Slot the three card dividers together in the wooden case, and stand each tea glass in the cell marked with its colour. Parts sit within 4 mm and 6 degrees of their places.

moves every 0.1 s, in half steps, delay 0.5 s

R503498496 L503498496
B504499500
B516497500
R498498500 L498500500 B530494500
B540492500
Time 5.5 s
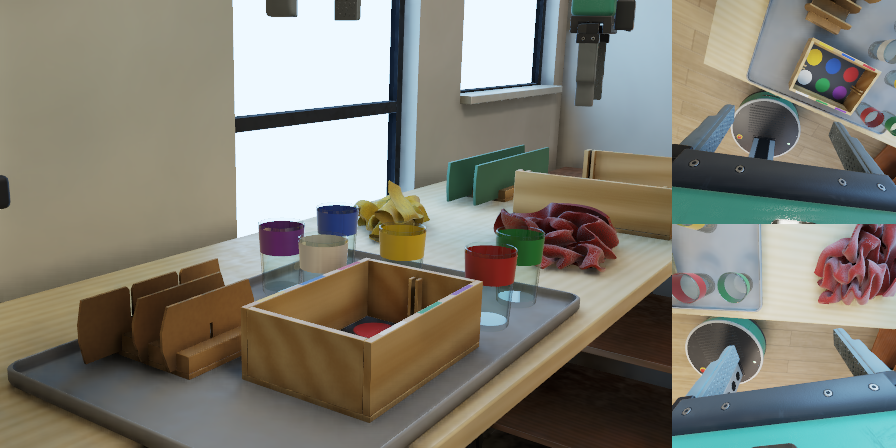C513 R578516499501600499538500593110e670466487 L495492400500600501537499593110e507450308

B544491501
B541492501
B532494500
B518497500
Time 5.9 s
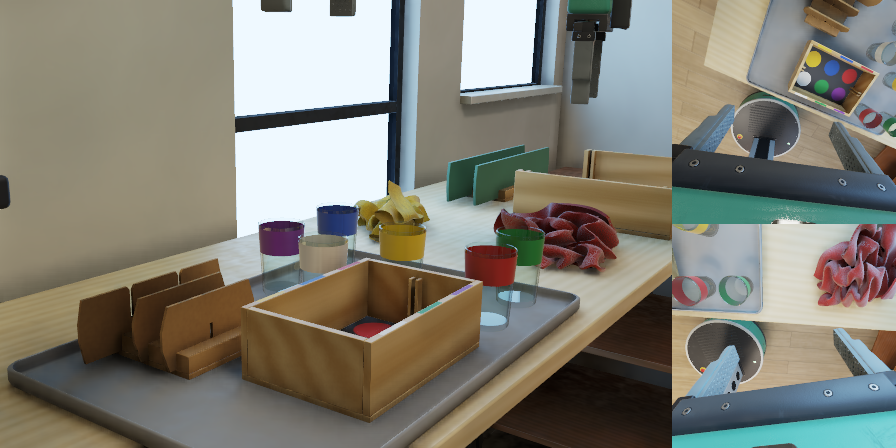C513 R575516500500600500538500593110e668466489 L492491401500600501537499593110e505450309

hold
hold
hold
hold
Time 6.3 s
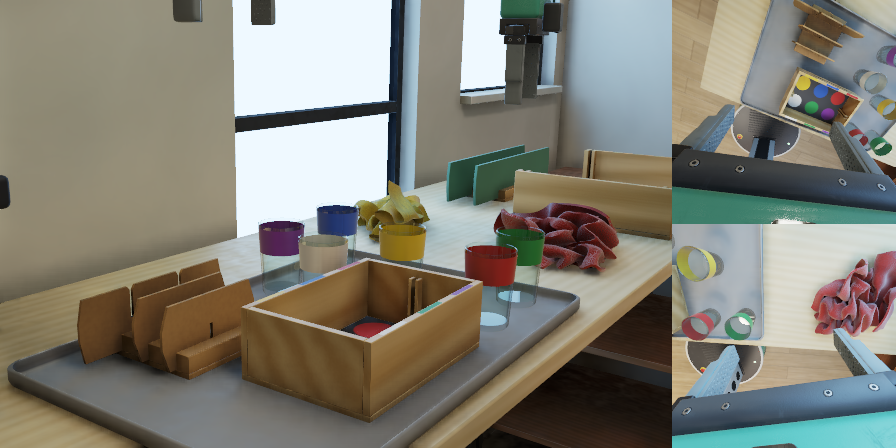C513 R557517511501600499538500593110e652465499 L475493412501600500537500593110e490451319

L494504501
hold
hold
hold
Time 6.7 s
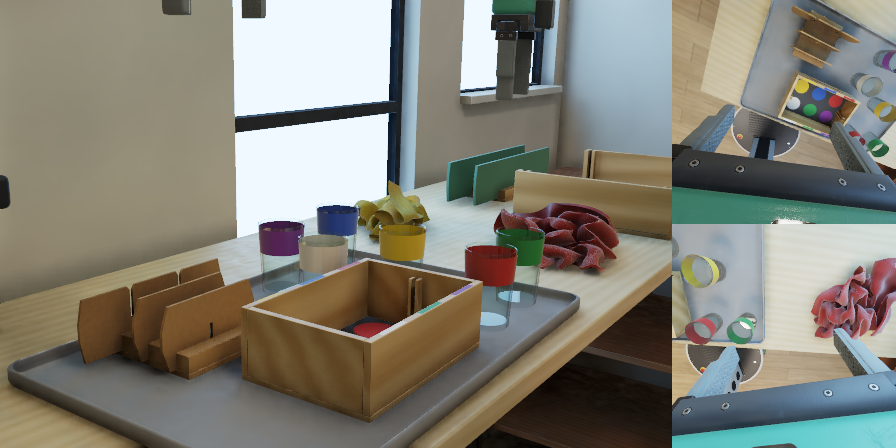C513 R557516512500600500538500593110e649466501 L474492412500600501537499593110e486450321

hold
hold
R510508501500496500460
R522520505500490500460e516530504
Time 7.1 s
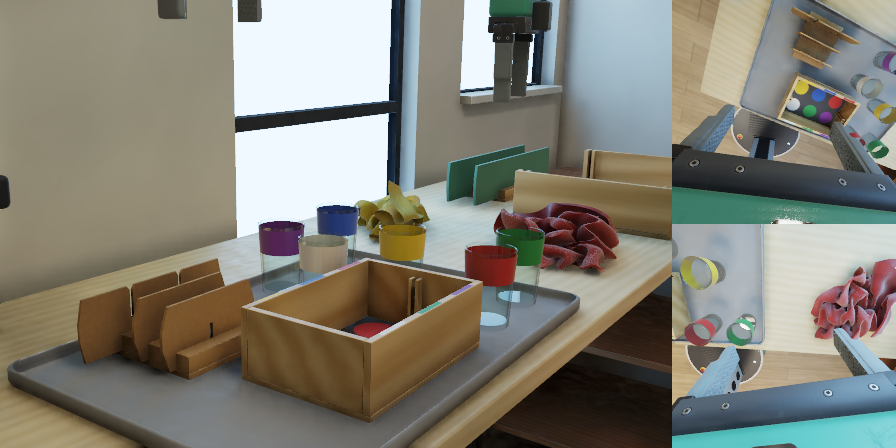C513 R556517512501600499538500593110e648466501 L473493413500600500537500593110e486450321

R539540509500480500460e531526496
R553556513500472500460e546520488
R553566511502466500460e542518488
R540568504502462500474
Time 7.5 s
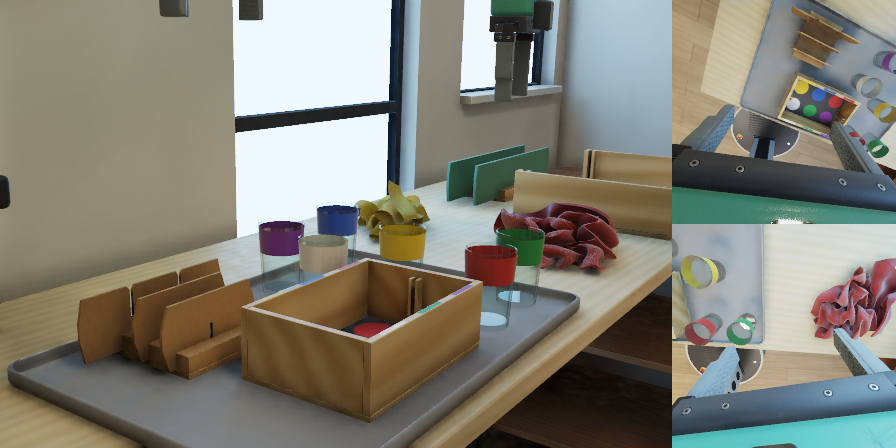C513 R556517512501600499537500593110e648466501 L473493413500600501537499593110e486450321

R512564489500462498500
R485554478500462498500
R462538468500468500500
R449520463500476500500
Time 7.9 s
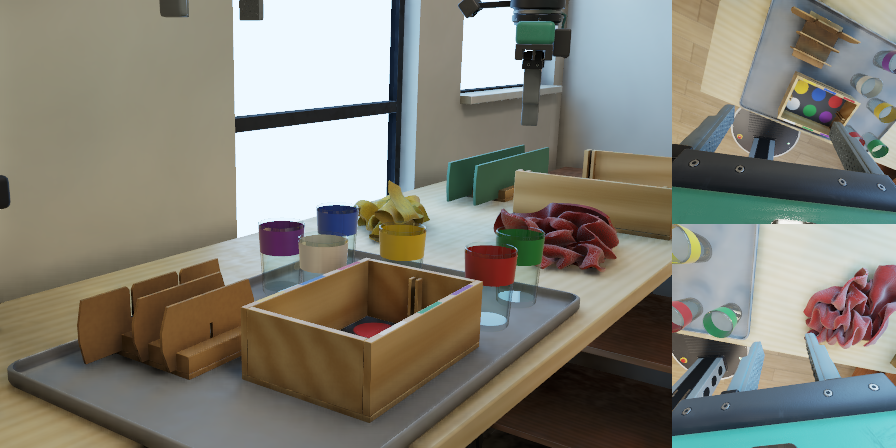C513 R565527515500600499521501598038e655471500 L474492413500600501537499593110e486450321

R443512462500482500500
R437508459500484500500e413692530
R429504456500484500500e393660517
R416498448502482500500e377602511
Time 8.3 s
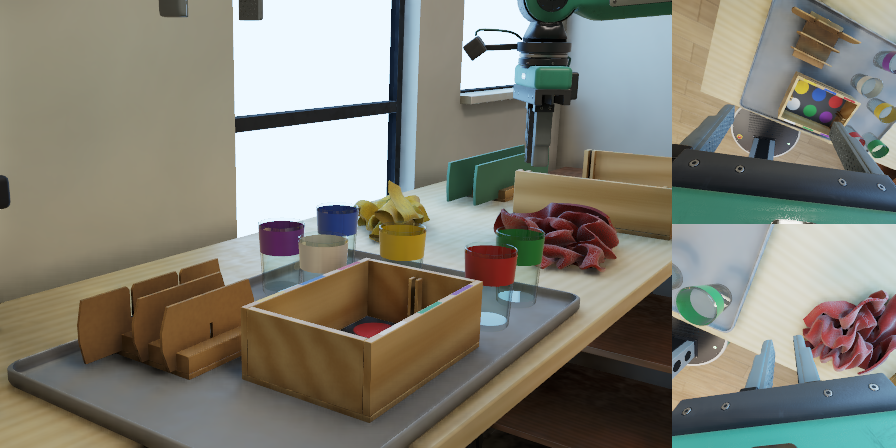C513 R565540513501600500493501600022e658475500 L473493413500600501537499593110e486450321

R409500443502482500500e382554508
R405500440500480500500e386526504
R403500440500480502500e391508501
R405502442500480502500e395492498
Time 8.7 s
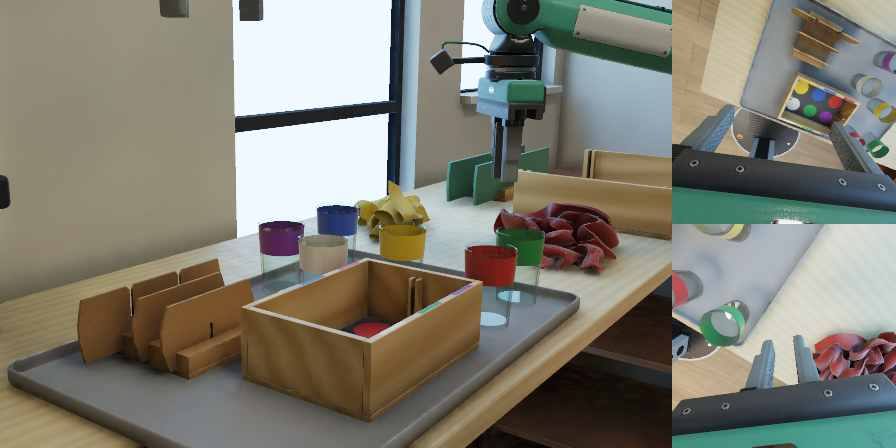C513 R552543504501600499479501598022e645505507 L474493413500600500537500593110e486450321

R405502440500478502500e396482494
R405502440500478502500e398472490
R403502440500480502500e401462486
R405502442500480502500e402462480
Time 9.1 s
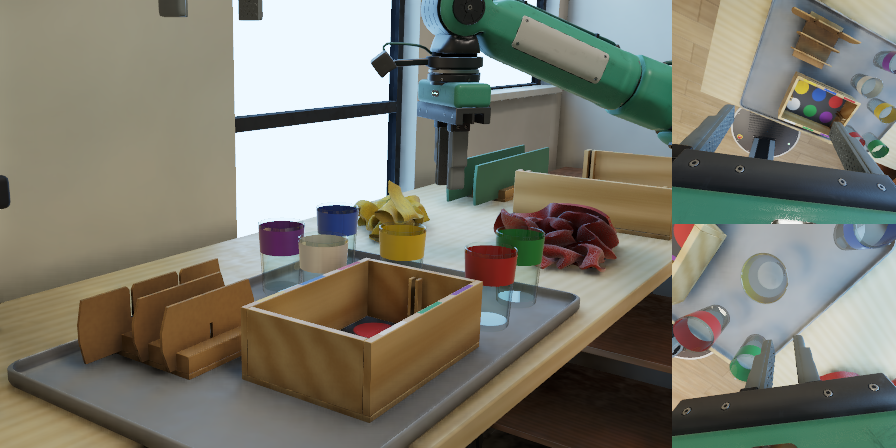C513 R532543493501600499465501594022e620520509 L473492413500600501537499593110e486450321

R405500442500480502500e399472472
R405502442500480502500
R403502440500478502500
R403502440500478500500
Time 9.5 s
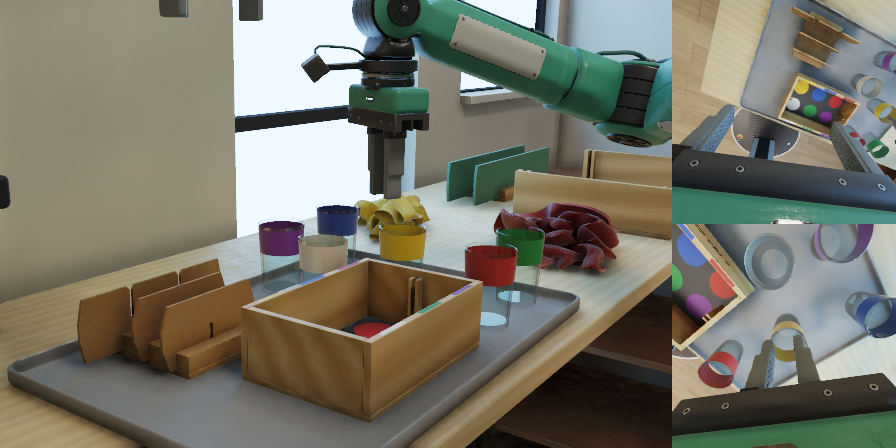C513 R511544480501600500450501587022e598516508 L473493413500600500537499593110e486450321

R403502440500480500500
R405502440500480502500
R405502442500480502500
R409506445500480502500
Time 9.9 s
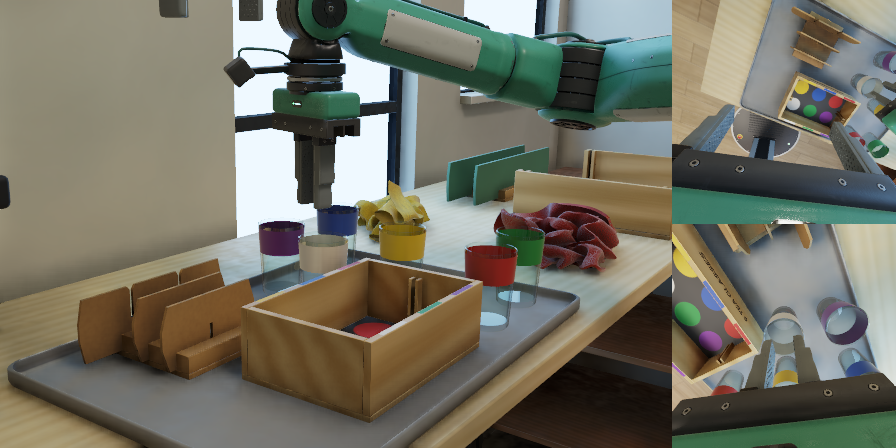C513 R492545470501600500439501580022e577510502 L473493413500600500537499593110e486450321

R416514448500480502500
R435520459500484502500
R463522477
R487518490e488504484
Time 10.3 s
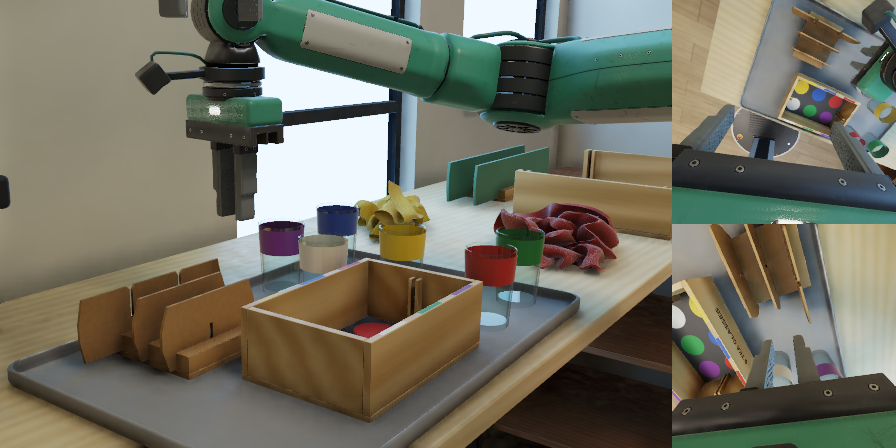C513 R468546456501600500426501567022e556510490 L473493413500600500537499593110e486450321

R498508498e497498495
hold
hold
hold
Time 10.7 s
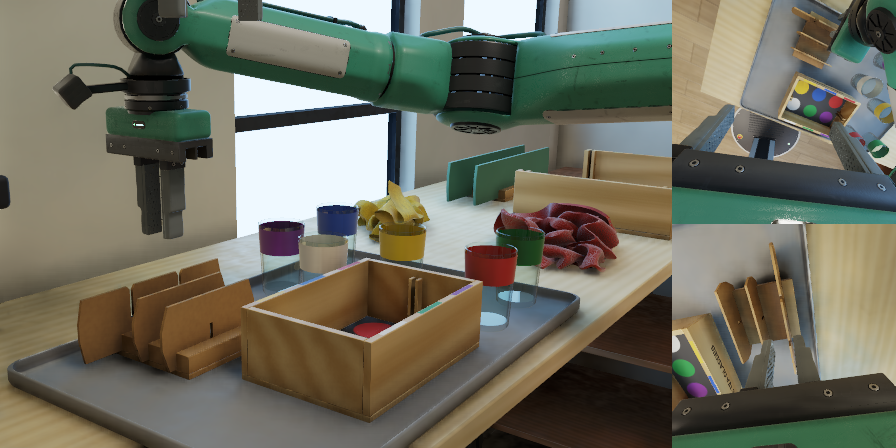C513 R452549446501600500418501558022e540509475 L473493413500600501537499593110e486450321

hold
hold
R505496497
hold
hold
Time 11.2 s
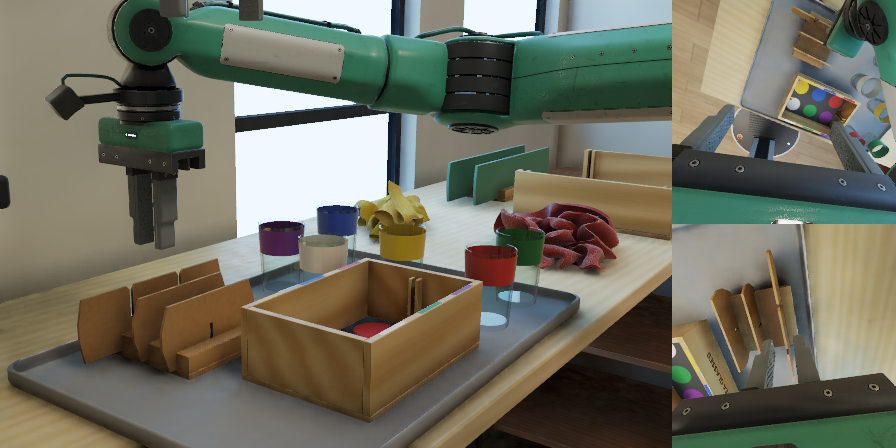C513 R451551446501600499418501558022e539509474 L473492413500600501537499593110e486450321

hold
R500510498
R499526496502498500500
R501548496
R502560498
R502552500
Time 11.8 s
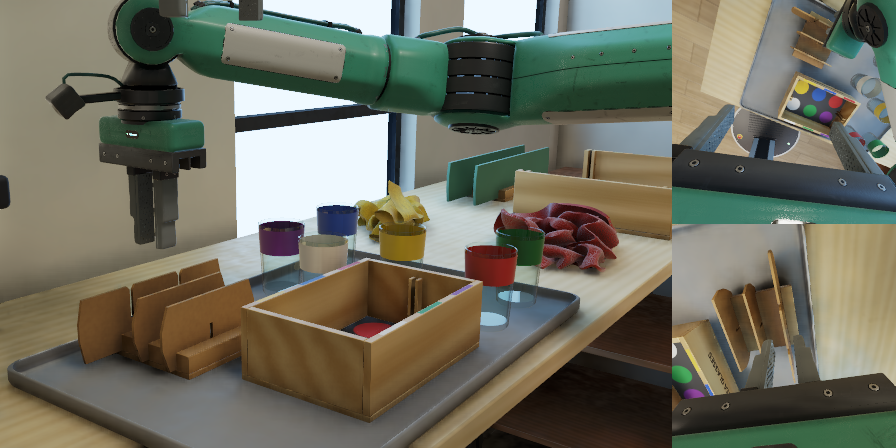C513 R451551446501600499418501558022e539509474 L473492413500600501537499593110e486450321

R502534498
R502516498
hold
hold
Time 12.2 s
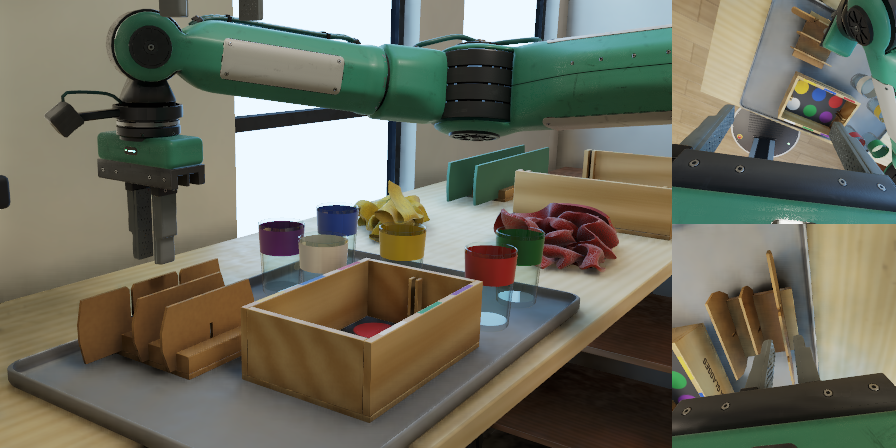C513 R451557445501600500418501557022e539512474 L473492413500600501537499593110e486450321

hold
R502498498500500500478
hold
hold
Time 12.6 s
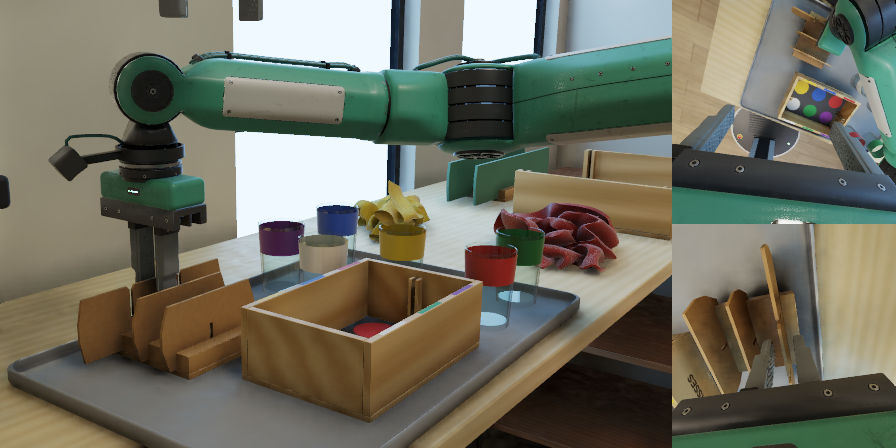C513 R451566445501600500418501557022e540516473 L473493413500600501537499593110e486450321

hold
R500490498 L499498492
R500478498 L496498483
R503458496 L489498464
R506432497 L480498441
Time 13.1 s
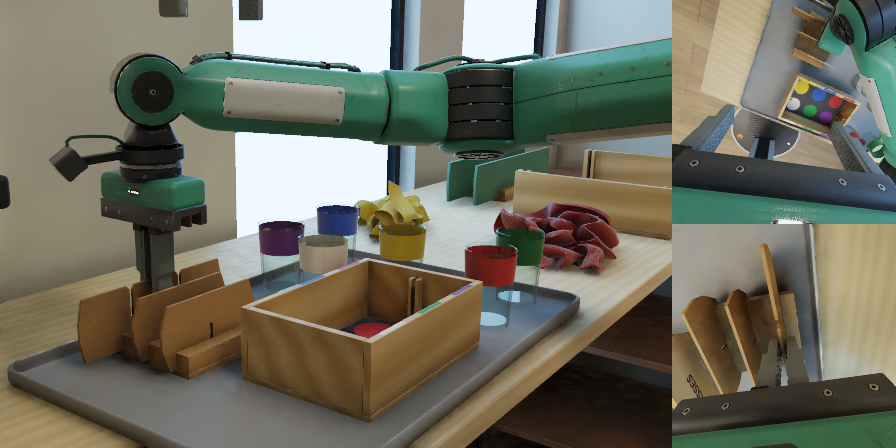C513 R451566446501600500418501557002e540516473 L473492413500600501537499593110e486450321

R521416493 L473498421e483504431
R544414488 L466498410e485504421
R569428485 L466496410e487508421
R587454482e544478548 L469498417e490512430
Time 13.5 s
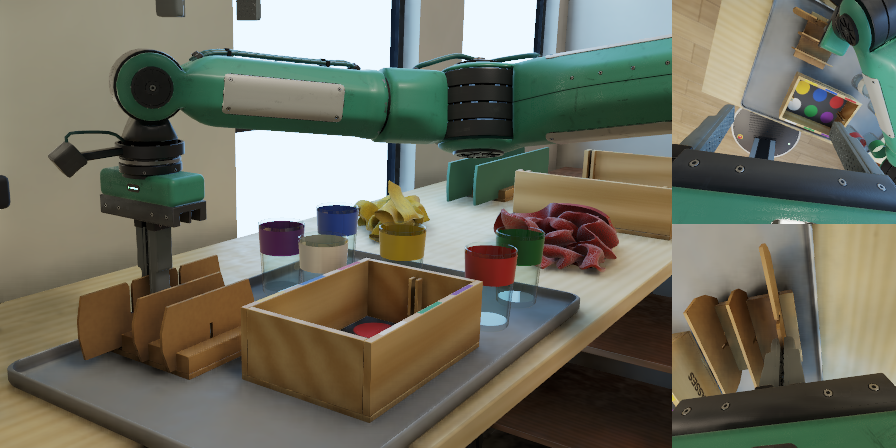C513 R451565446501600500418501557002e540515473 L473492412500600500537499593110e486450320

R602478478e553478556 L477500434e493512447
R608492477e556492550 L486500458e496510467
R608498477e556490546 L493498477e498506486
R608502477e556482544 Le498502498
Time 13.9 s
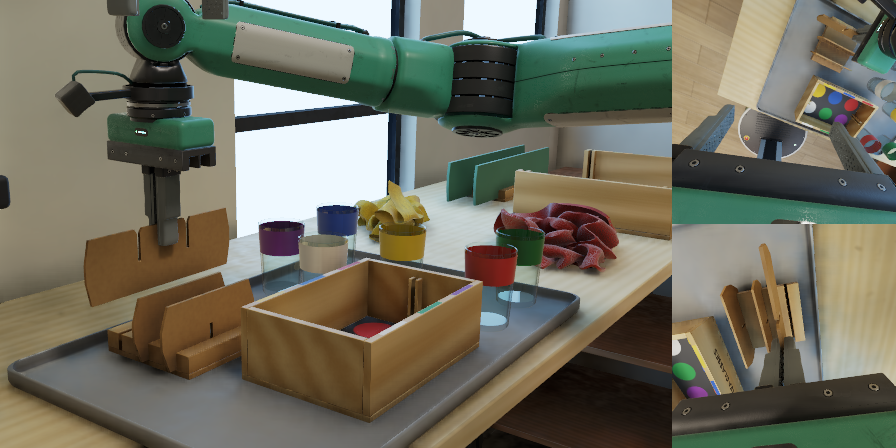C513 R456548444500600500418500557002e542509477 L467492396500600501537499593110e482450305

R608502477e553490538
R606502476e552504533
R590508480e541508524
R567516485
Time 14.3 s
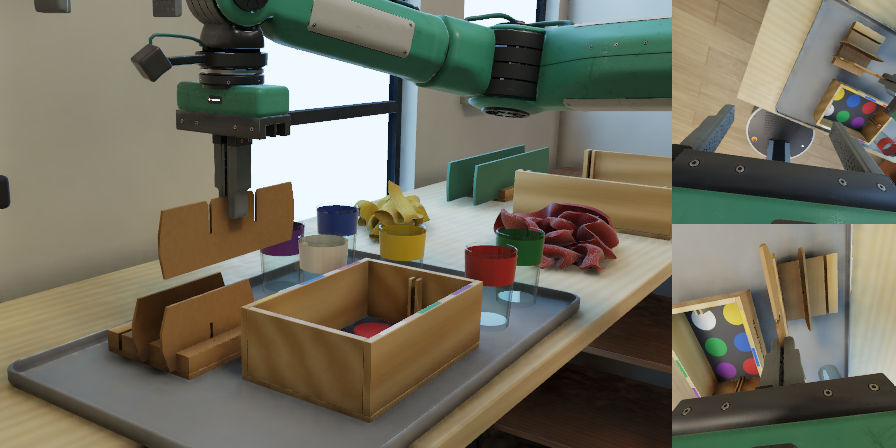C513 R476542440500600501418499557002e553505489 L461493382500600501537499593110e481452292

R540520489
R517518494
R505512497
hold
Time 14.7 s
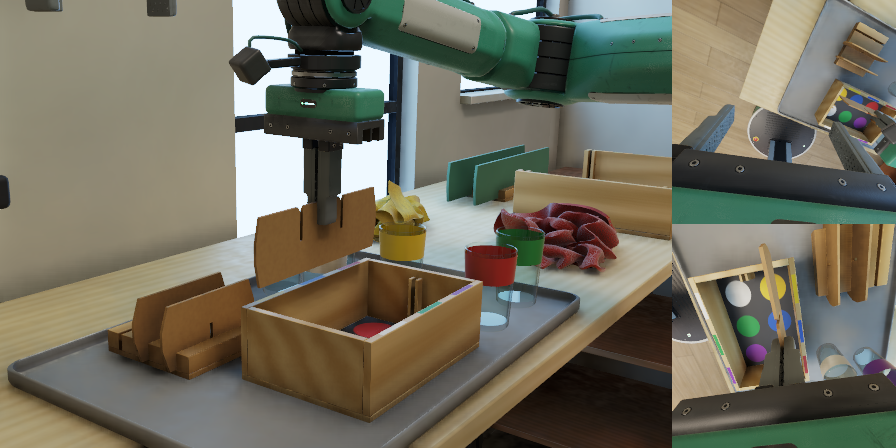C513 R498542435500600501418500557002e565503497 L461493381500600501537499593110e481452291

hold
hold
hold
hold
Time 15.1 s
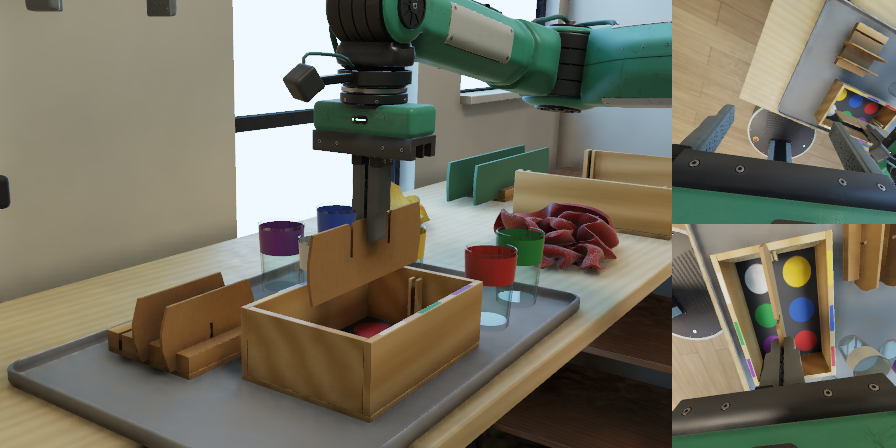C513 R507546433501600500418500557002e570505500 L461492382500600501537499593110e481452292

L503496496
hold
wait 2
R500504500500502500500
R502510502500504500500
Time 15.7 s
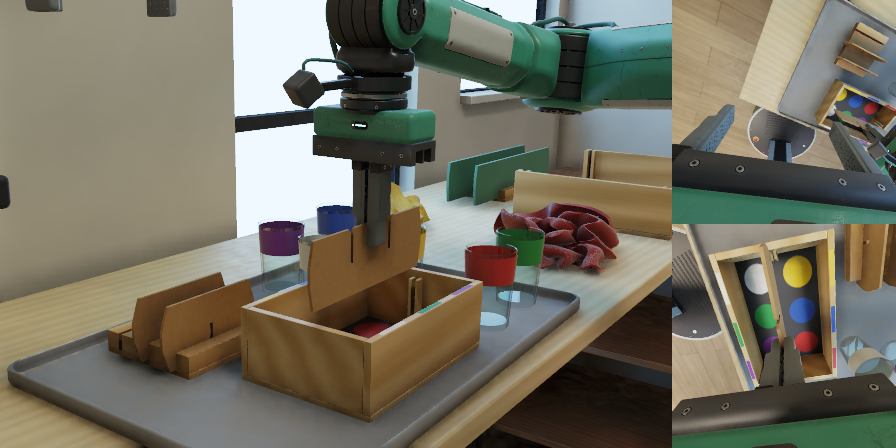C513 R507546433501600500418501557002e570506500 L461493382500600501537499593110e481452292

R502514502
R502512500502498500500
R502512498
R500510498
R500506498
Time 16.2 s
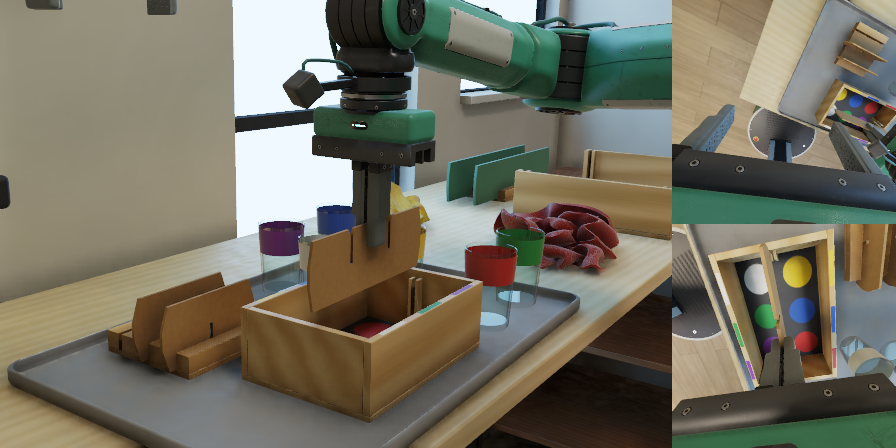C513 R507546433501600500418500557002e570506500 L461492381500600501537499593110e481452291

hold
hold
hold
R502508498
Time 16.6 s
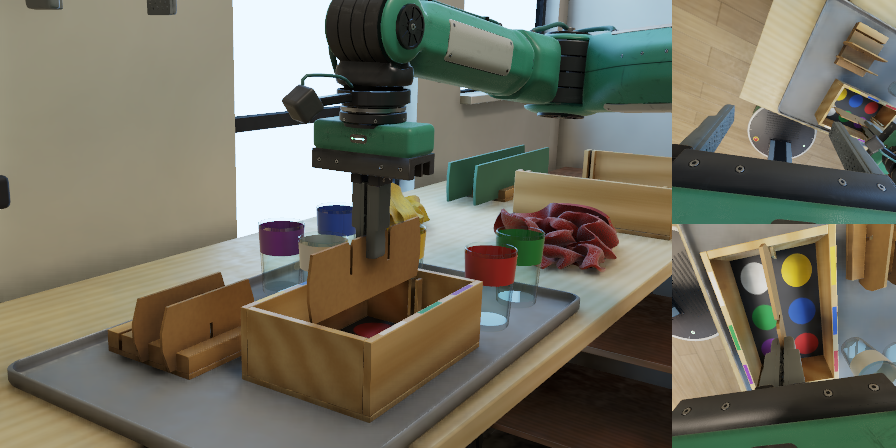C513 R507550434501600501418500557002e571507500 L461492381500600501537499593110e481452291

R502520498
R502538498
R502550500
R502548500
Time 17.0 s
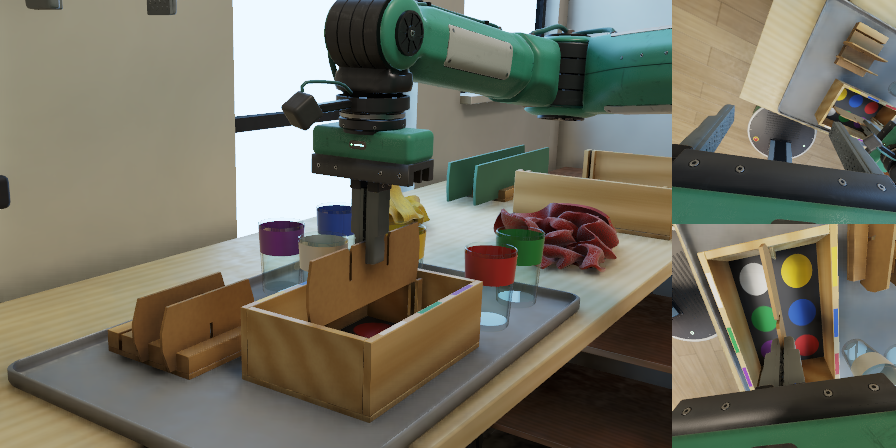C513 R507551434501600501418500557002e571508500 L461492381500600501537499593110e481452291

R502540500
R502528498
R502518498
R502508498
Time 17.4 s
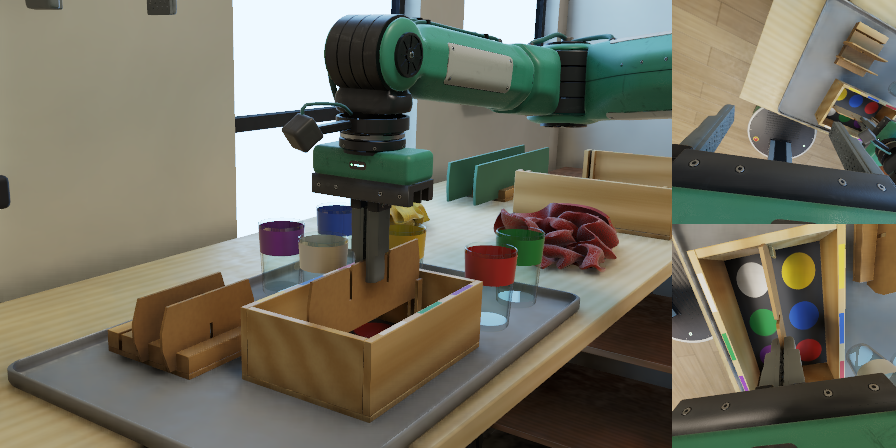C513 R507557434501600501418500557002e571510500 L461492381500600501537499593110e481452291

R502506498500500500500
L500500498
hold
R500498500500500500500
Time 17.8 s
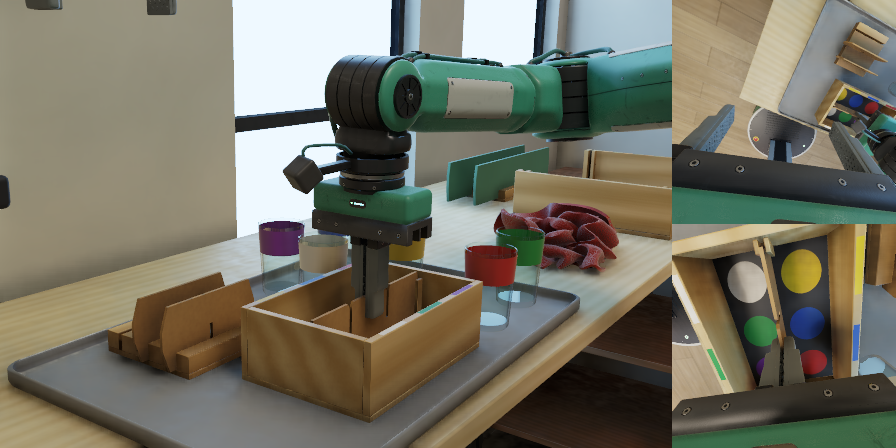C513 R508565434501600501418500557002e572515500 L461492381500600501537499593110e481452291

hold
hold
R502498498
R502498498500500500520
R502498498500500500500
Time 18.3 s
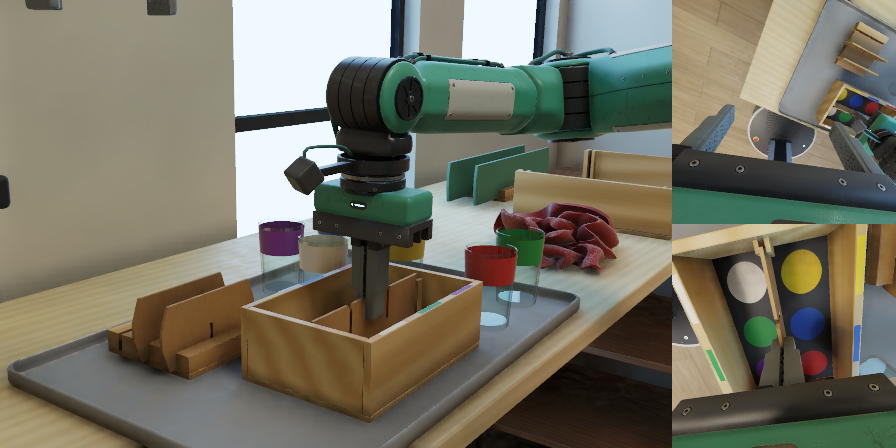C513 R508565434500600501418500557002e573515500 L461492381500600501537499593110e481452291

hold
hold
hold
R500492498
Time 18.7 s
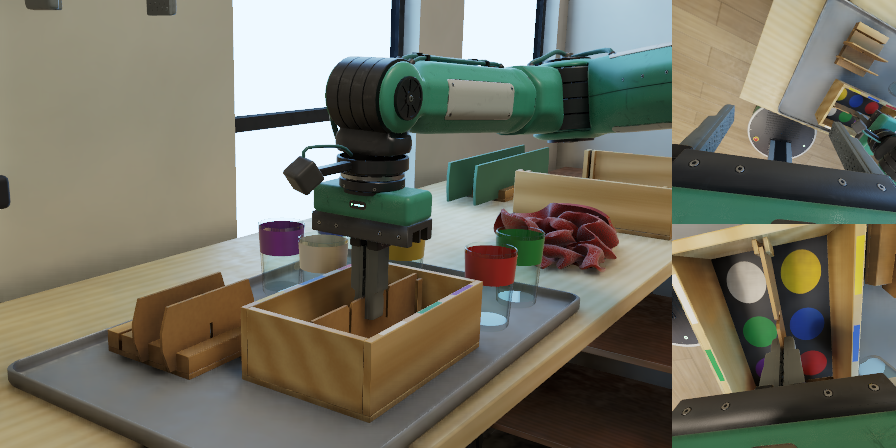C513 R507565434500600501418500557006e573515500 L461492381500600501537499593110e481452291

R502482498
R500460498500500498500
R496436497
R468432496
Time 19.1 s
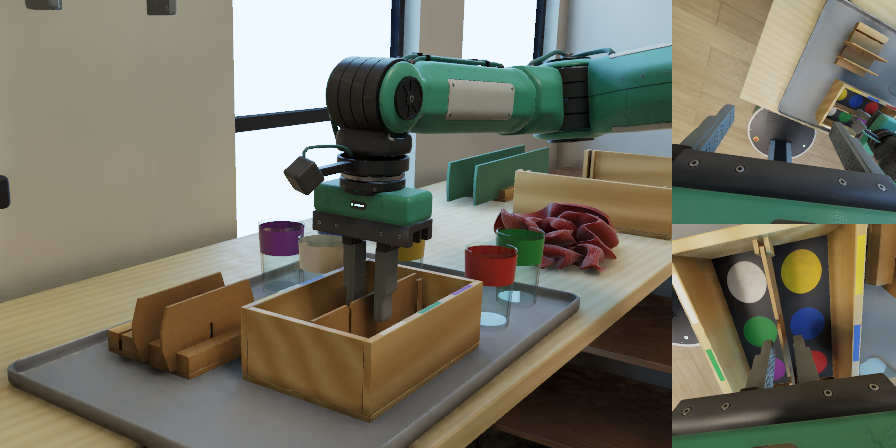C513 R508565434500600500418500557022e573515500 L461492381500600501537499593110e481452291

R439444491
R415468490500500500500
R402486491
R400498490e436492455
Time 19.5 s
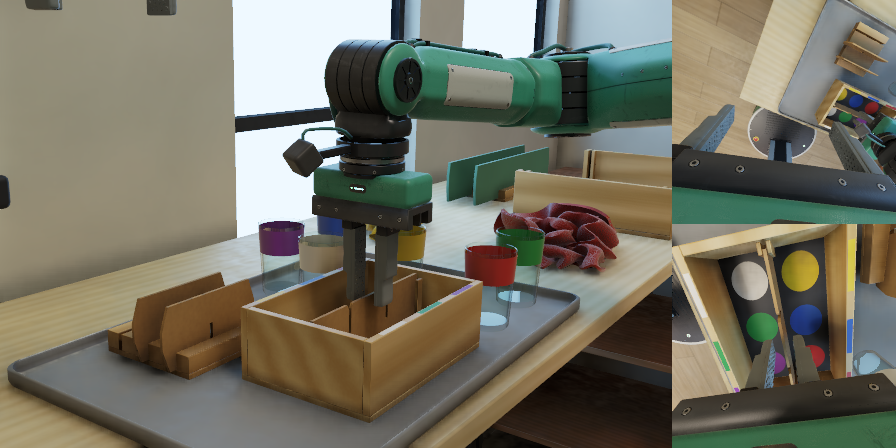C513 R507560434501600500418501557022e572513500 L461492381500600501537499593110e481452291

R400500490e434492449
R406500491e439496447
R419504491e446496450
R440508494
